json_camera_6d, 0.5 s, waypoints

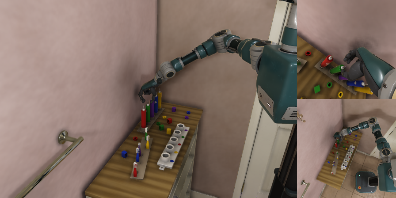R -4 11 1452, -1 89 46, -96 -14 25, 30, tips 15 25 123, 23 71 125, 6 70 124, -10 40 66, -21 39 59. Base. Camera 1703, 1 -89 -46
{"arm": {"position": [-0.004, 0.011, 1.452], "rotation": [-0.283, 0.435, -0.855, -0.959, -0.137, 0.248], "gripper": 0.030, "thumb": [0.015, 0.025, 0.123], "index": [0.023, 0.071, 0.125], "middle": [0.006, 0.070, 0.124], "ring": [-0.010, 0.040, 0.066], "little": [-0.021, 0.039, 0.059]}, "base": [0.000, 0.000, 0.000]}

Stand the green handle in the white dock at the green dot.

{"arm": {"position": [-0.005, 0.045, 1.470], "rotation": [-0.284, 0.436, -0.854, -0.959, -0.137, 0.248], "gripper": 0.035, "thumb": [0.015, 0.022, 0.124], "index": [0.023, 0.072, 0.125], "middle": [0.006, 0.072, 0.125], "ring": [-0.010, 0.040, 0.066], "little": [-0.021, 0.039, 0.060]}, "base": [0.000, 0.000, 0.000]}
